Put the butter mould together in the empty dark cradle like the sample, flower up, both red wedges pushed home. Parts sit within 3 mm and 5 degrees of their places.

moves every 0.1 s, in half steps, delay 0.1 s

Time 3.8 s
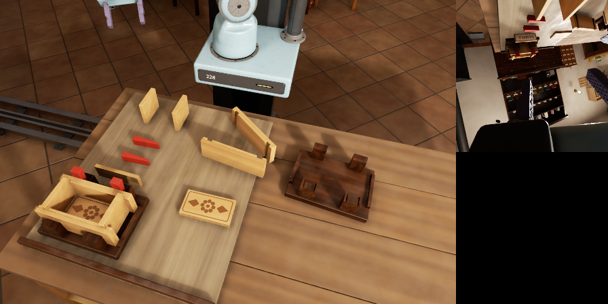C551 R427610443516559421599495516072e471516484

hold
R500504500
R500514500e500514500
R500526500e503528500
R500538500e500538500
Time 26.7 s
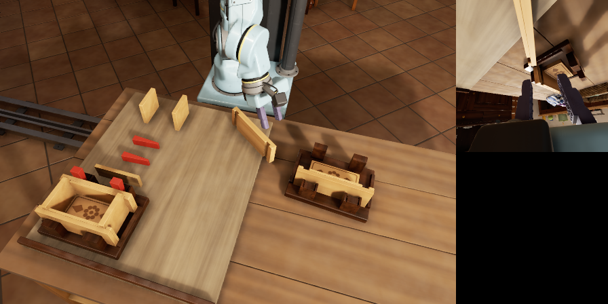C551 R522642386526590466580500560034e508547470

R464526530502512501500
R483518514502506501500
hold
hold
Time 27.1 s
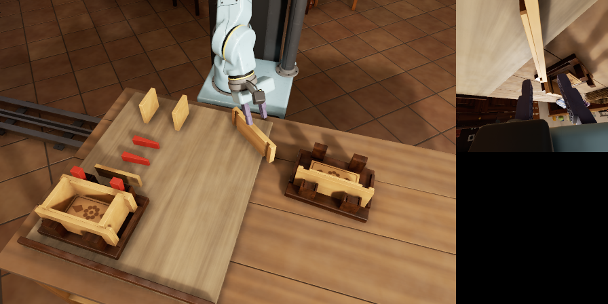C551 R517646391523591465584500555035e508547471

hold
R503514500
R506528502
R506538500
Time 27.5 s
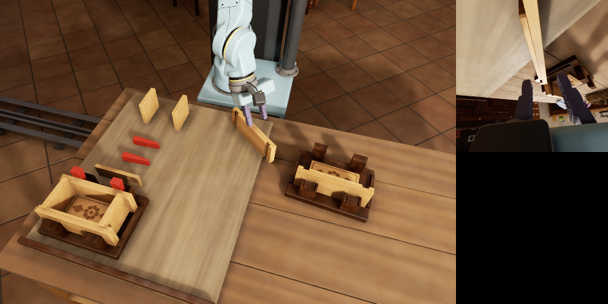C551 R518649391523591465584500555035e508547469

R507540495
R508540494
R507532495
R506520500
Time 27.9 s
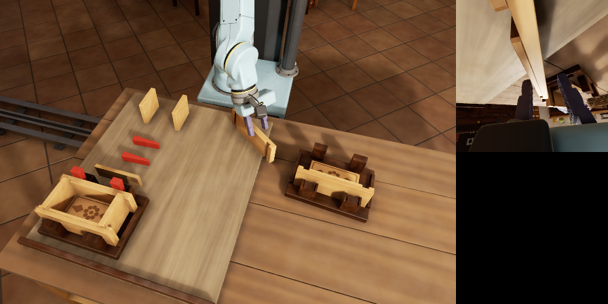C551 R519657390523591465584500555035e508549462

R504510501
hold
hold
hold
R500500500498500499466
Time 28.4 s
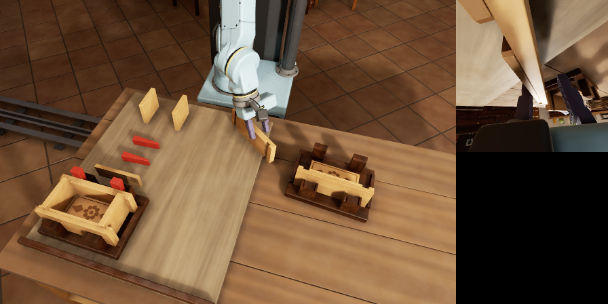C551 R520658390523591465584500555034e508549461

hold
hold
hold
hold
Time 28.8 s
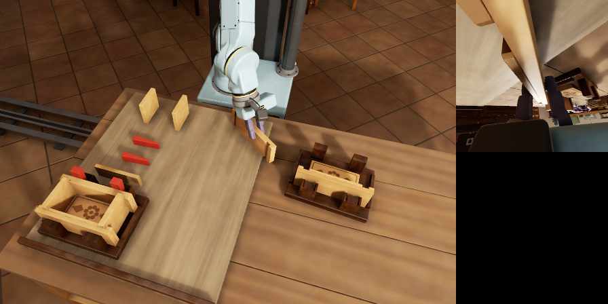C551 R520659390523591465584500555016e507549461

hold
hold
hold
R500478500
R504454498500498500500
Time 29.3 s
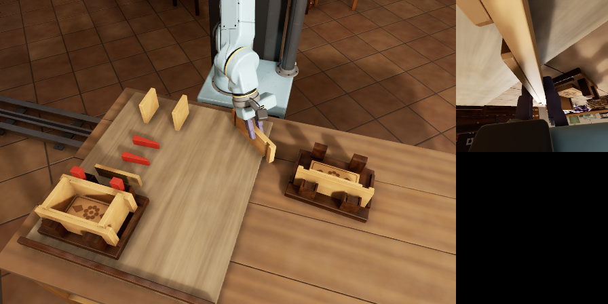C551 R520657390523591465584500555015e508549462

R530442489500490500500
R559442474502482501500
R582454465502476501500
R595466460500472500500
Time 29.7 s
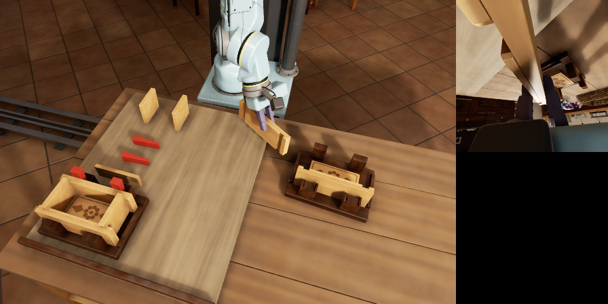C551 R531645385527591468576500565015e511548466

R599478459500470500500
R601482460498470499500
R599486459498470499500
R599490459500470500500
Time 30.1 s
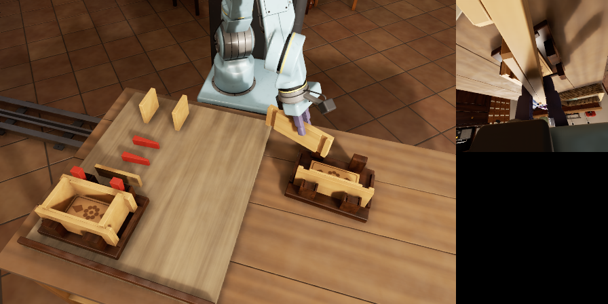C551 R553641376534591475560500580015e516551456

R599496459500470500500
R594502462498472499500
R571512469498478499500
R548516481500486500500
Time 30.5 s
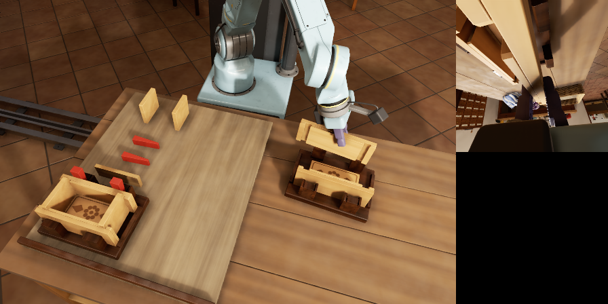C551 R573642368538591482542500591015e524557443

R522510490500494500500
hold
R499500502
hold
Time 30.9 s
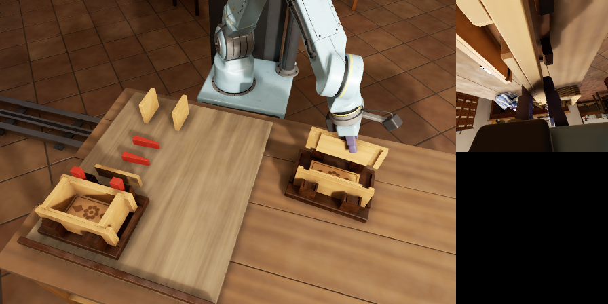C551 R576643367539591483540500592015e525559441

hold
R499506507500498500500
R501514514
R502520510
R502522504
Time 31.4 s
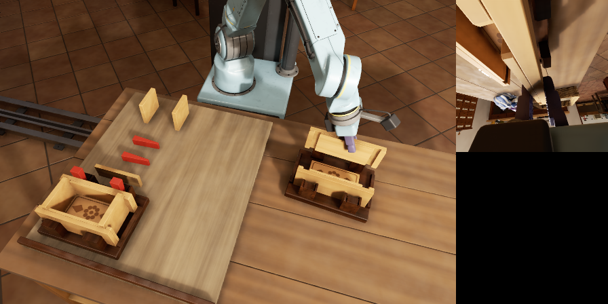C551 R576645368539591483539500592015e525559441

R500530500501498498500
R500534500
R500534500
R499530502500500500500
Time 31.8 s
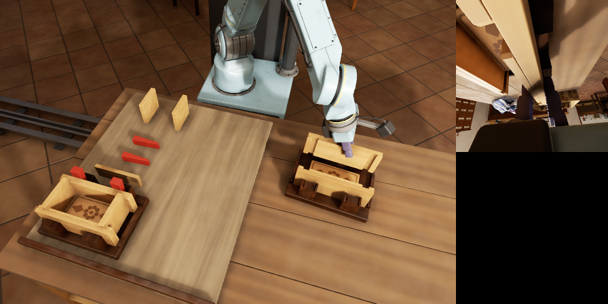C551 R576652368540590484538500592015e525561438

R499524502
R502518501
R502512501
R502510501
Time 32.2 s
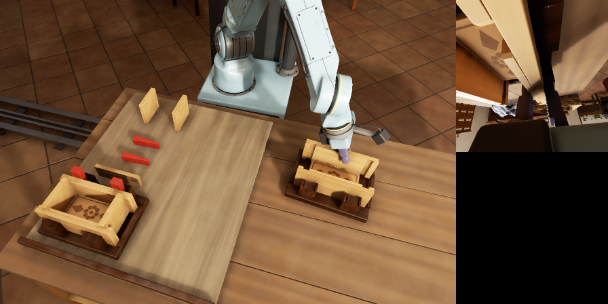C551 R576657368539590483539500592015e525562436

hold
hold
R500502500500500500519
hold
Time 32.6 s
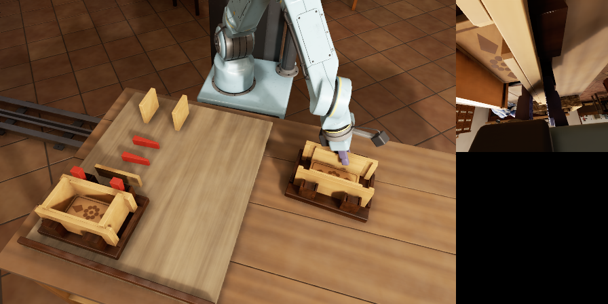C551 R576658368540590484538500592015e526562435

hold
hold
hold
hold
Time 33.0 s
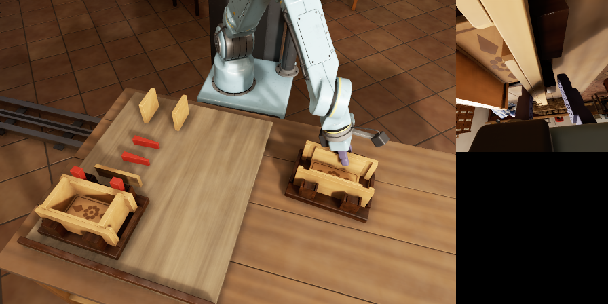C551 R576658368539590484538500592035e526562435

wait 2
R498496499
R498492496
R498478496
R500462500
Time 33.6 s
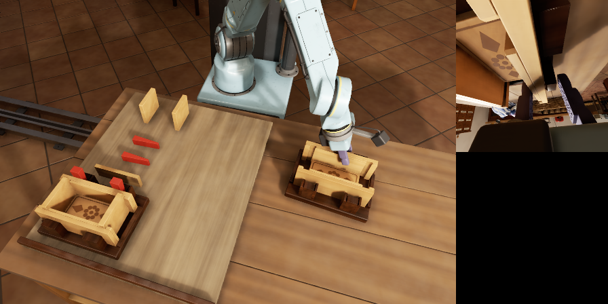C551 R576656368540590484538500592035e525562436

R499432502
R492410503502496501500
R459420520503482508500
R426444537504468517500
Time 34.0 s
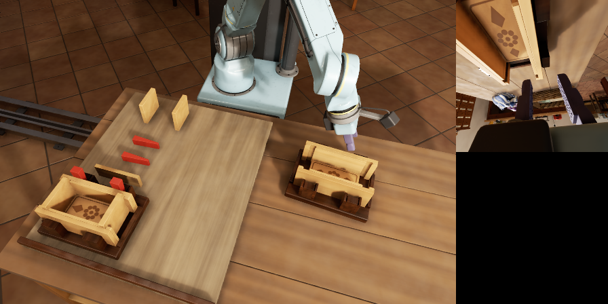C551 R572639370538591487533500595035e523557444

R403466546503458521500
R396480550505454522500
R393490551503452524500
R393496551500452524500
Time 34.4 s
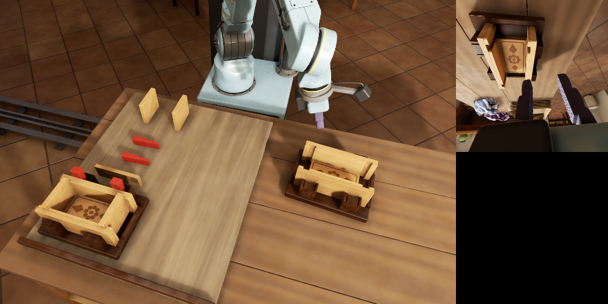C551 R550634380525597499500501600035e515552453

R390498551499452526500
R392500549498452524500
R392504549495452525500
R390506548492452525500
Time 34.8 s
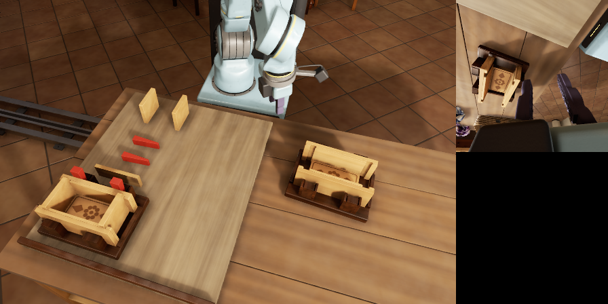C551 R527633391508600502464501593035e510549464

R391506546490452523500
R393508545490452521500
R391510546486452520500
R394512546484452518500
